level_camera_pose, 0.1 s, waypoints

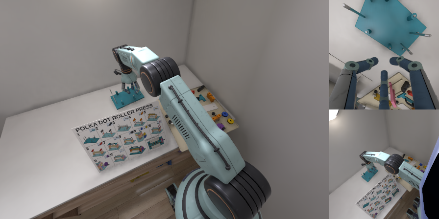R -210 602 585, 0 100 -3, 80 2 60, 31, tips 0 -24 147, 21 11 146, -20 12 147. Base. Head -26 54. Camera 732, 0 81 58, 100 0 0
R447651396500600497580502560031t500500500i500500500m500500500 B500500500 E500500

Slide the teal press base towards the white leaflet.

R439653395499600500576501565032t500499500m499500499 B499500500 E500498
